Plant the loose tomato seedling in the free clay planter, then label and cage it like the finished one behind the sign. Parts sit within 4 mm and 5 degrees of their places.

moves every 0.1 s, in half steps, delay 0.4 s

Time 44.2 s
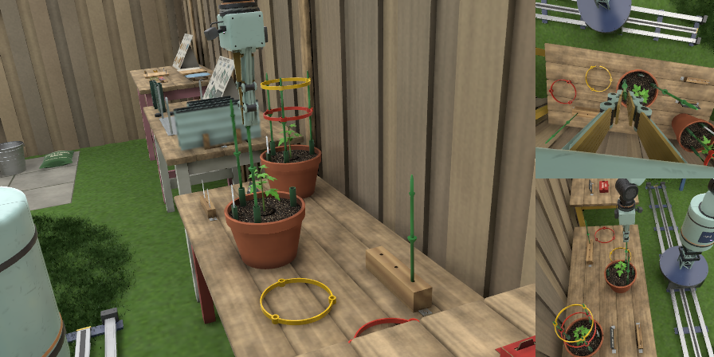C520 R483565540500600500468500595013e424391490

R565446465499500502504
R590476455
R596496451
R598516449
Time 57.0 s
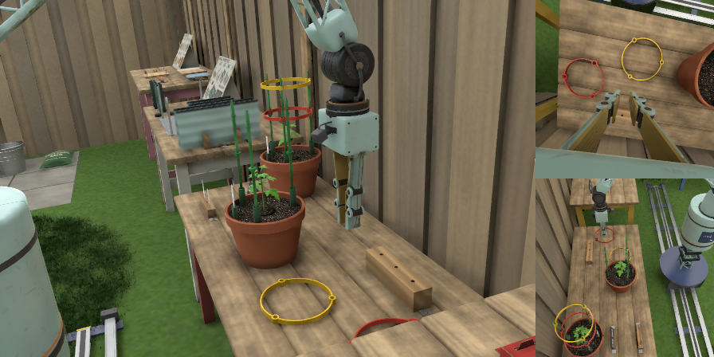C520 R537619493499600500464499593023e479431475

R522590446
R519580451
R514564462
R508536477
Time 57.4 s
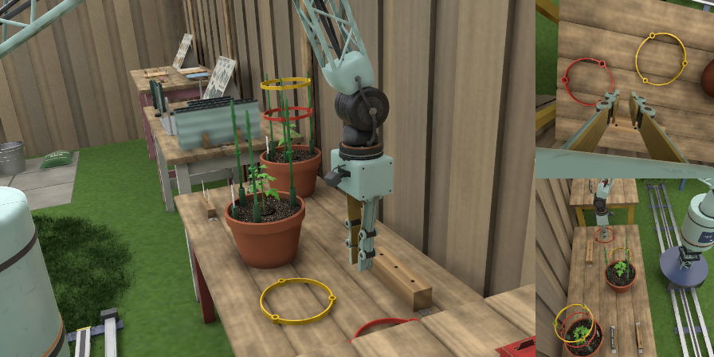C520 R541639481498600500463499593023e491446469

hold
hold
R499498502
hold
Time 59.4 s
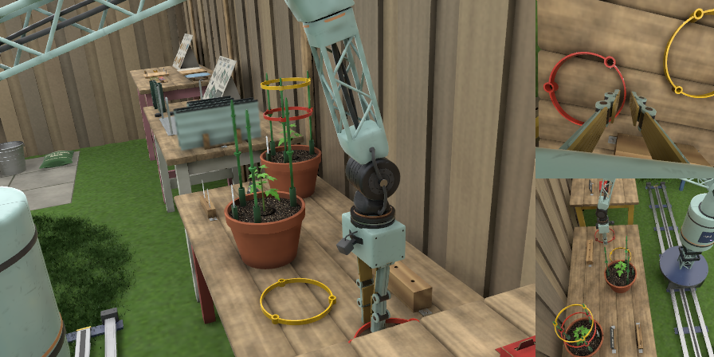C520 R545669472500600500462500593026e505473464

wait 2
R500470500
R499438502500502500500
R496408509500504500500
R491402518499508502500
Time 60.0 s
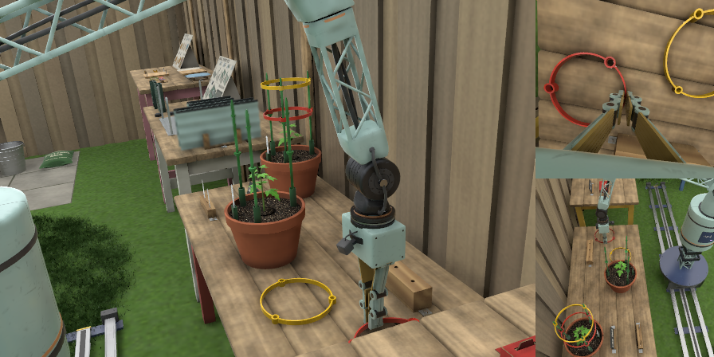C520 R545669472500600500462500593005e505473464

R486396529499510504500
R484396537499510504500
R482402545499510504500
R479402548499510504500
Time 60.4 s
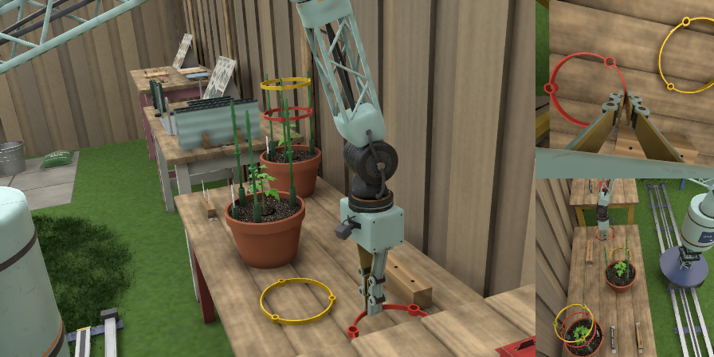C520 R545658473501600501464500593005e501463463

R479404550499510502500
R478404552499510502500
R478406552501510502500
R478406554501510504500
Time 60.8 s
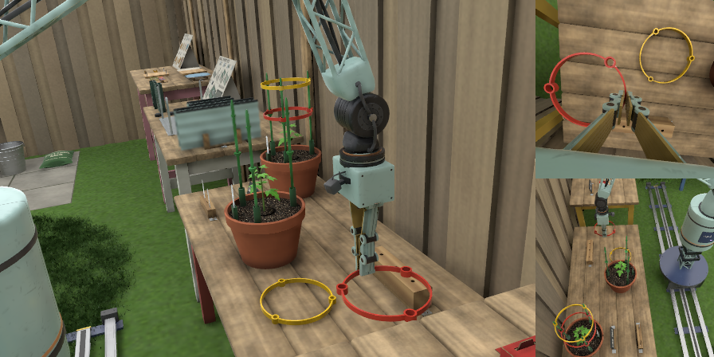C520 R541636480501600500471500596005e491445467

R478406554501510504500
R477408556499510502500
R477410558499510502500
R474410559501510502500
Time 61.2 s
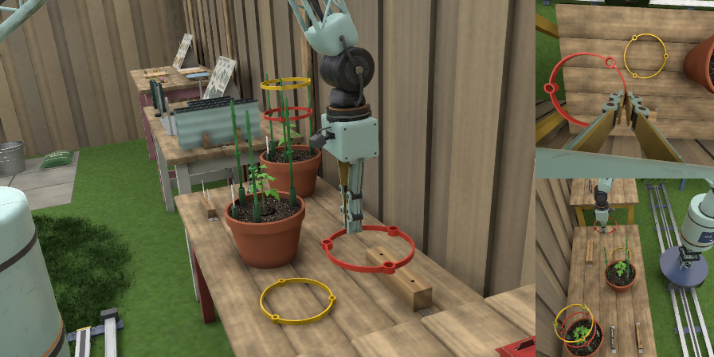C520 R537616491501600500478501598005e479429472

R474412561501510502500
R473412563501508502500
R473416565499510502500
R470418567499510502500
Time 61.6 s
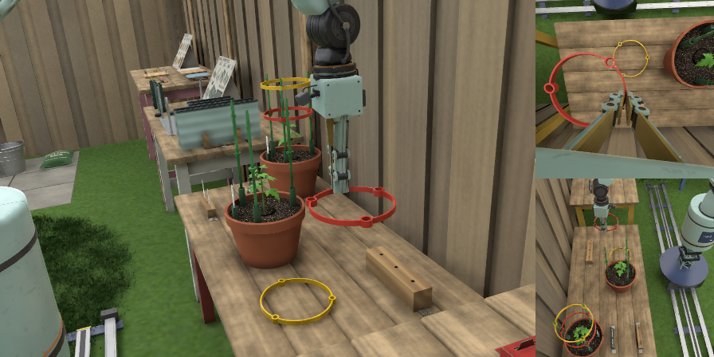C520 R532596503501600500485501599005e466416477

R469420570501510502500
R467424572501510502500
R464432575501510502500
R462436581501508502500
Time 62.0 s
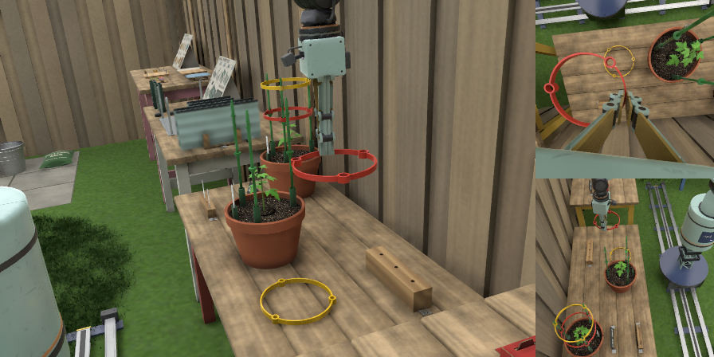C520 R526578516501600500493500600005e453406481

R459442584501508502500
R457450586501510502500
R452458589501510502500
R451468593502510501500
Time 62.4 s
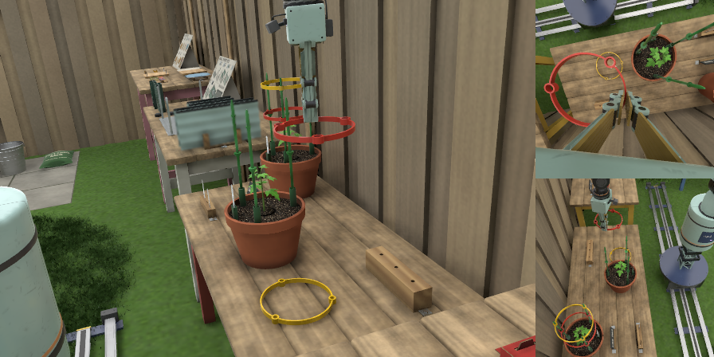C520 R519561531501600500500500600005e442399485

R448480596502510501500
R446492595501510502500
R444502595501510502500
R447510592504508501500
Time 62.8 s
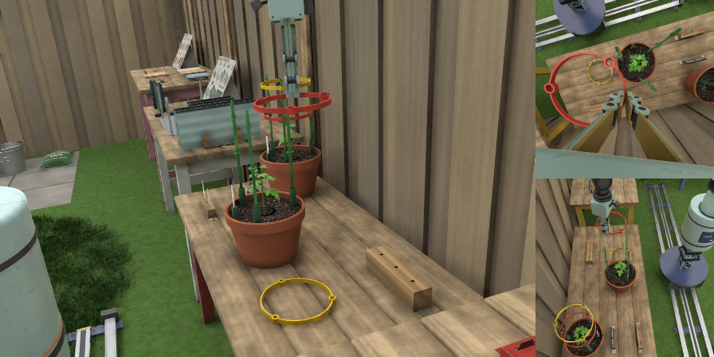C520 R510550549500600499507501600005e433397492

R452516580504508501500
R461518562504506501500
R478514536
hold
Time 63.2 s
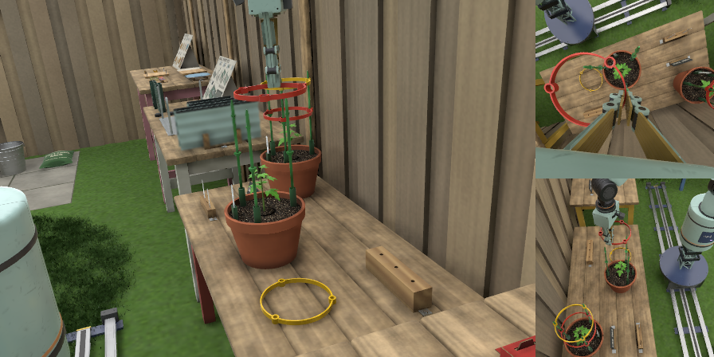C520 R498548569500600498515502599005e427398502

hold
hold
R500500500500502500500
hold
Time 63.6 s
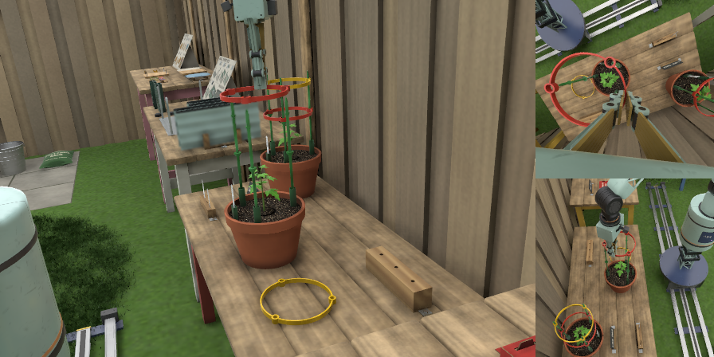C520 R490551583501600499519501598005e424401510

hold
hold
R500512500498500501500
R500524500
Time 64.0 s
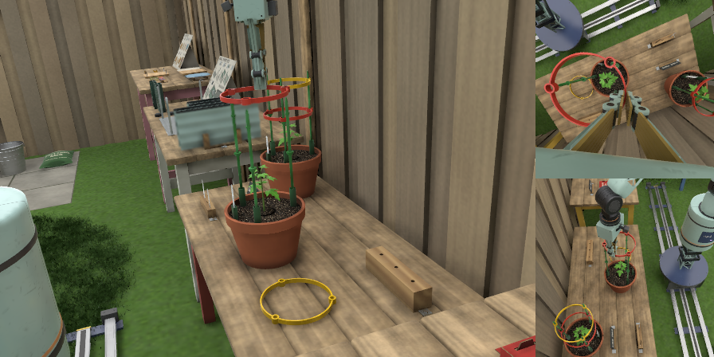C520 R490551582500600500520500598005e424401509

R500534500
R498532499498500499500
R498522501
R496514501
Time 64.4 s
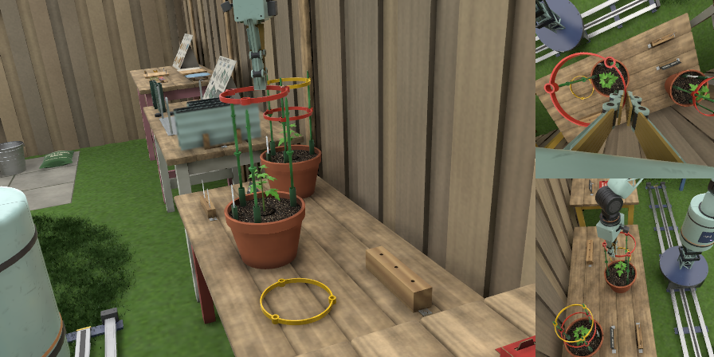C520 R490551582500600500520500598005e425402510

R497506495
R500506492
R505504495
R510504501
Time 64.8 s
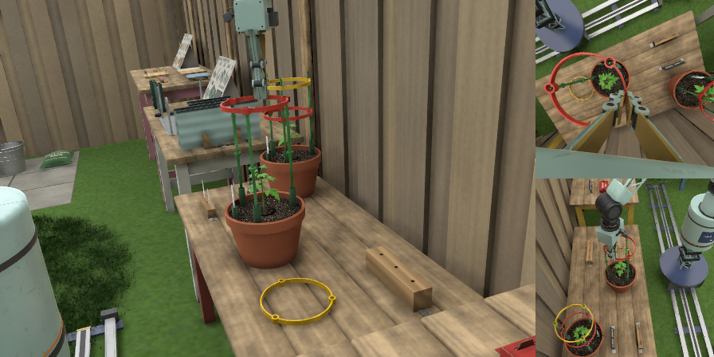C520 R490558583499600498520502598005e426404512

R506504508
R499502510
R492502506
R490502499
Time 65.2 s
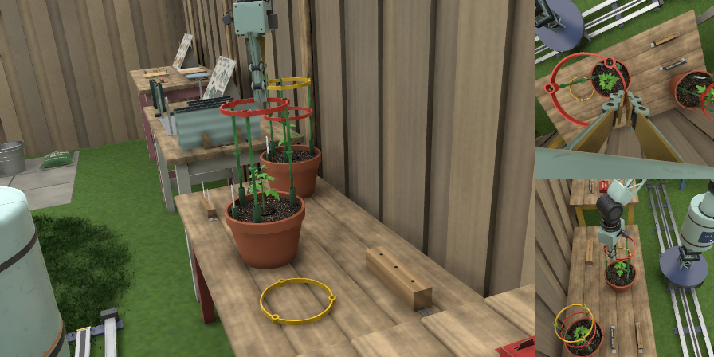C520 R490559582500600499520501598005e427404512

R495502497
R503500495
R505510497
R502518499
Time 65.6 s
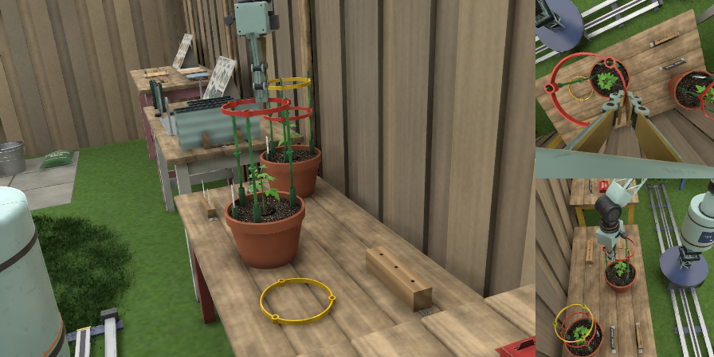C520 R490560583500600498520502598005e427406513

R500516500
hold
hold
R500500500
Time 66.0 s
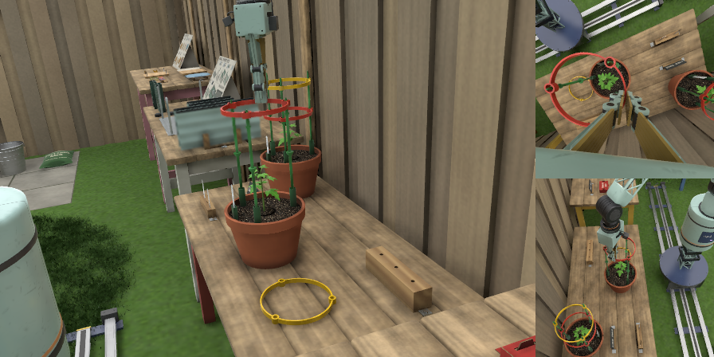C520 R490561582500600498520502598005e427405513

hold
hold
hold
hold
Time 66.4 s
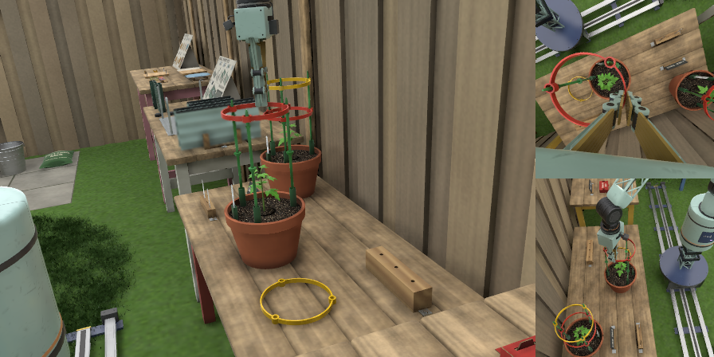C520 R490563582500600498520502598005e428406514

R502504501
R504508499
R504514499
R502520499
R500524500
R500524500
R498518499
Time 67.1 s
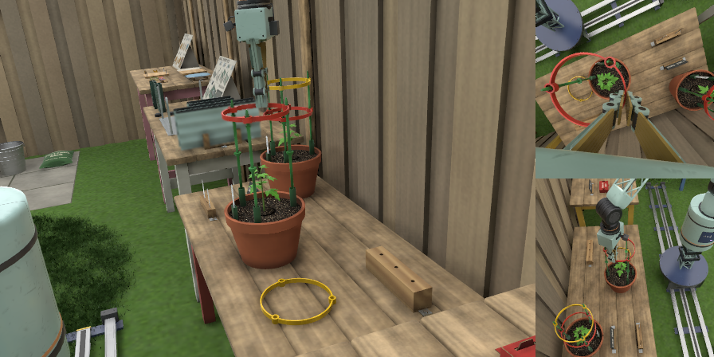C520 R490564582500600498520502598005e428407514

hold
hold
hold
R502502501501500498513
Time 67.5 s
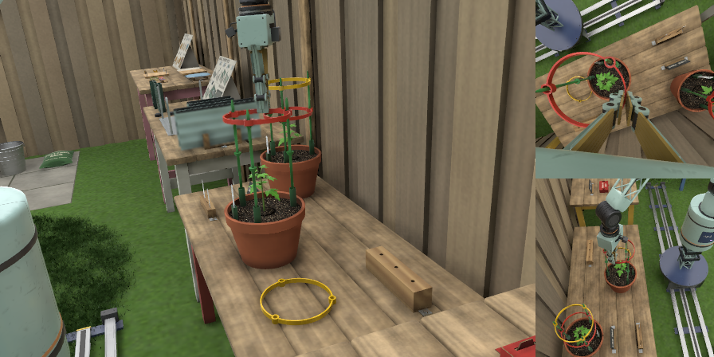C520 R491568582500600498520502598005e430409516

hold
hold
hold
hold
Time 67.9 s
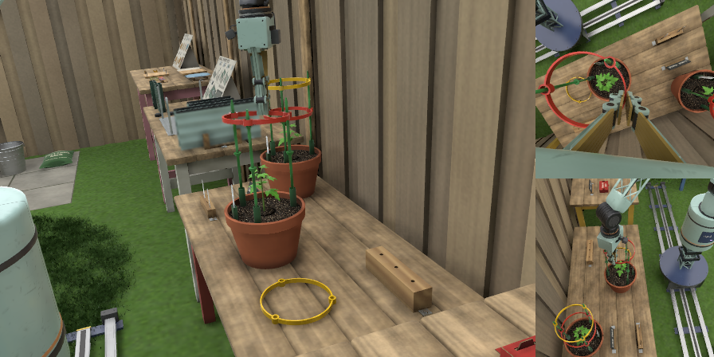C520 R491569582499600498520502598006e430409516

hold
R500484500
R500456500
R499438496500504500500
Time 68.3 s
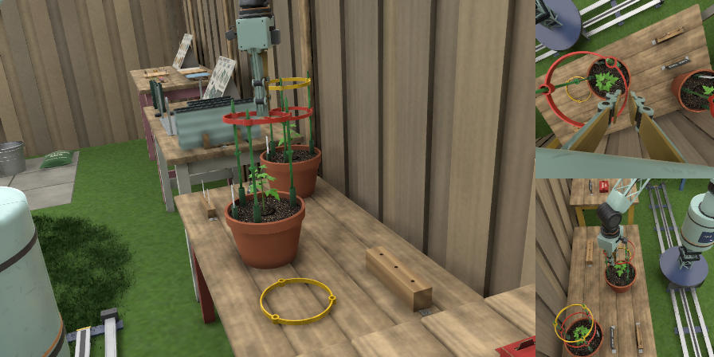C520 R491569582500600498520502598019e430409516

R499444487500514500500
R497460479499524502500
R497470472499532502500
R496476470500536500503
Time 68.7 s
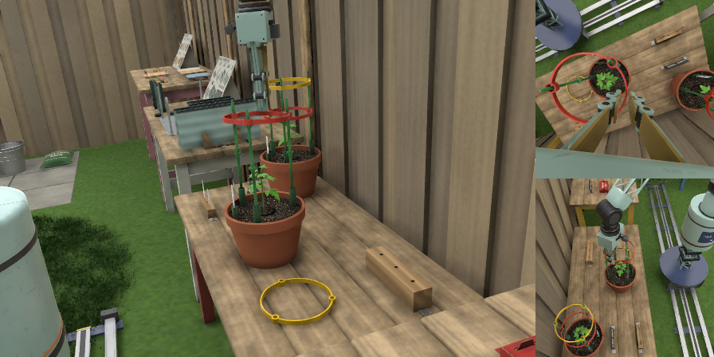C520 R491563582500600499520501598019e429407515

R497482466500538500500
R496486462500538500511
R498490462499538502500
R496496462499538502509
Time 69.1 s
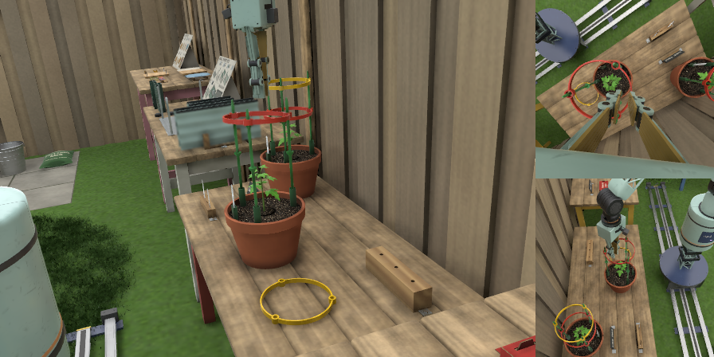C520 R490555578500600499538501592019e426402509

R496498462500538500500
R494500459498538499509
R496500460498538501500
R496500462498538501509
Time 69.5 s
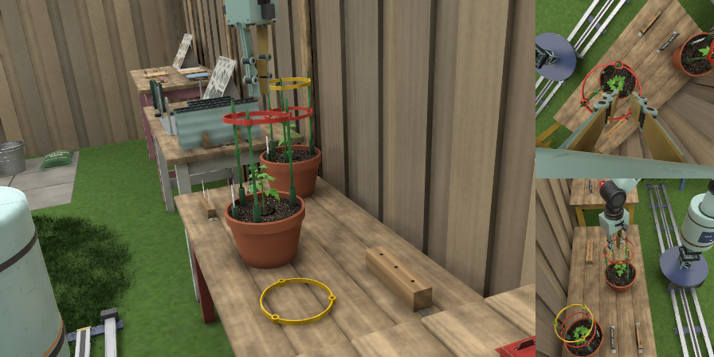C520 R489552570500600500563500578033e424397503

R496498462500538500500
R496500462500538500508
R496500460498538499500
R496500460498538499509
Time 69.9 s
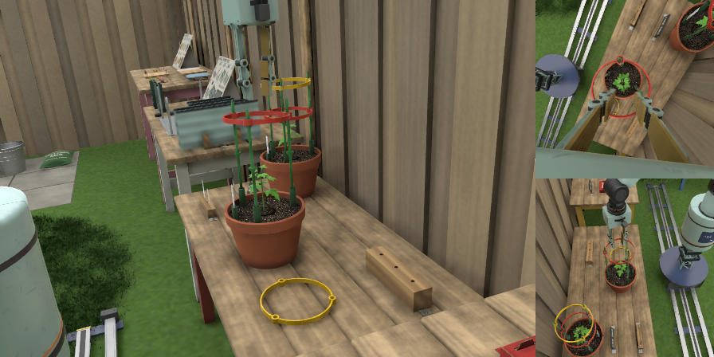C520 R488552561499600500582500557050e423394498

R496498462498538499500
R496500460499538502510
R496502462499536502500
R497516466498530499500
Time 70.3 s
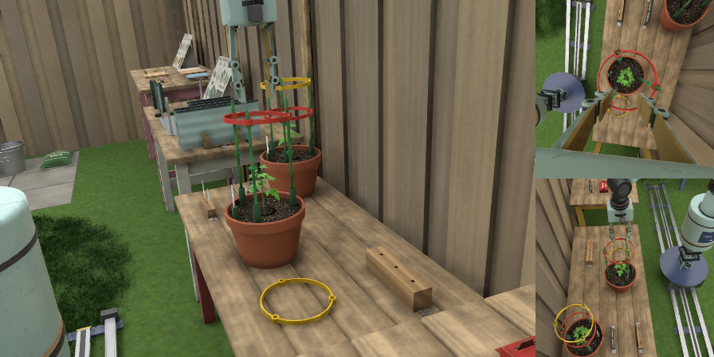C520 R487552553500600500595500531066e421391493

R497538481498516499500
R498552491
R501548496
R501538498
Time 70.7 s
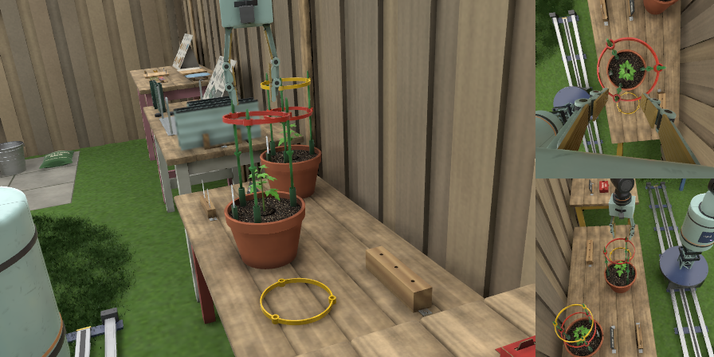C520 R487552545500600501600500504081e420388488

R500534500
R500528500
hold
hold
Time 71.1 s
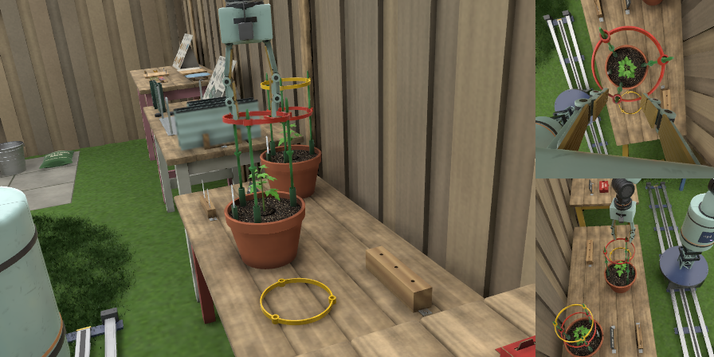C520 R486562543500600500600500500081e424391490

hold
hold
R500500500500502500500
R500502500
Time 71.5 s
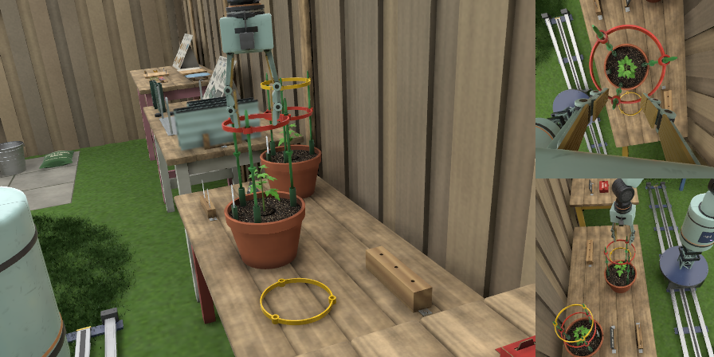C520 R486566543500600500600500500081e427393492

R500514500
R498524499
R498530499
R498524501
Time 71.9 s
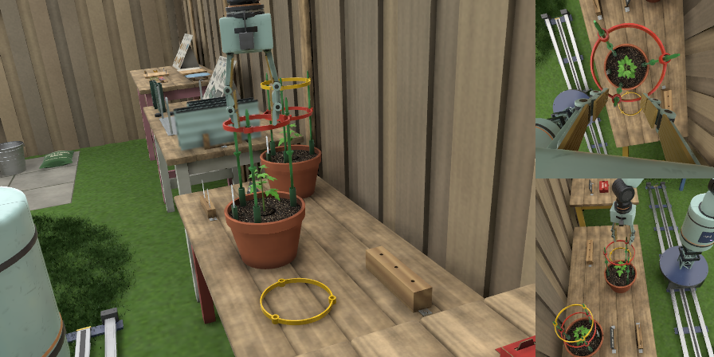C520 R486566543500600500600500499081e426393492

R500512500
hold
hold
hold
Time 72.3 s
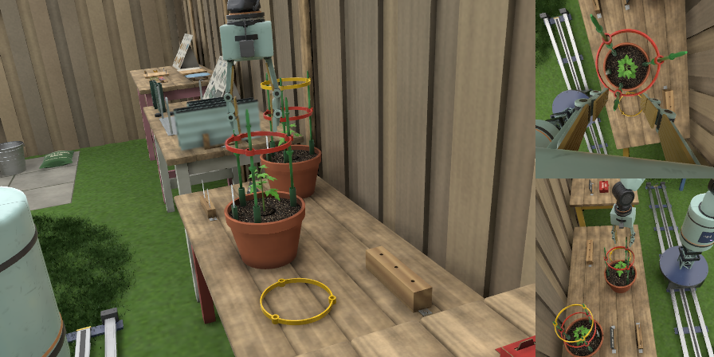C520 R486571543500600500600500499081e428395494

R500522500
R500546500
R499564502
R498560499
